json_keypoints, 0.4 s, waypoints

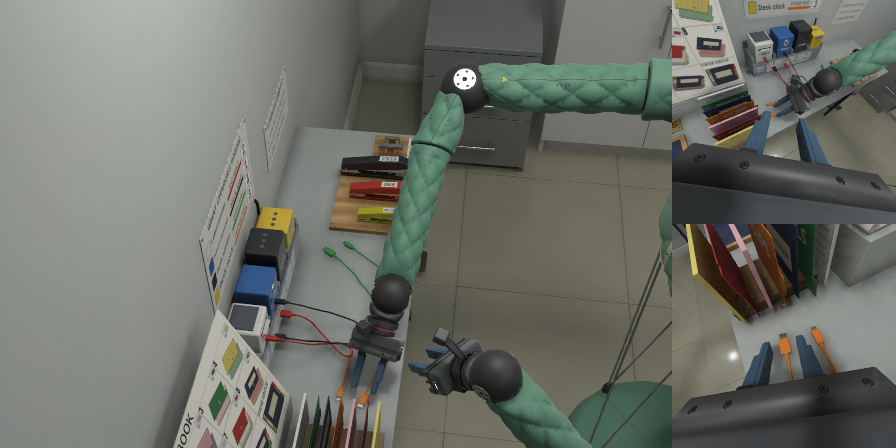R 798 278 40, 21 69 -69, 96 -30 -1, 34. L 674 391 312, 58 -53 -62, -67 -74 0, 36. Base. Camera 676 1387 1724, 11 -68 -72, -99 -12 -3
{"right": {"points": [773.1, 195.0, 122.3, 772.6, 286.2, 39.8, 823.9, 270.4, 39.5]}, "left": {"points": [604.0, 453.9, 386.4, 655.2, 369.6, 312.4, 693.0, 411.6, 312.3]}, "base": [0.0, 0.0, 0.000]}

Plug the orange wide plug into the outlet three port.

{"right": {"points": [775.6, 202.9, 100.8, 773.6, 293.7, 17.8, 825.4, 279.3, 18.2]}, "left": {"points": [604.6, 453.9, 386.2, 655.7, 369.7, 312.1, 693.5, 411.6, 312.0]}, "base": [0.0, 0.1, 0.000]}
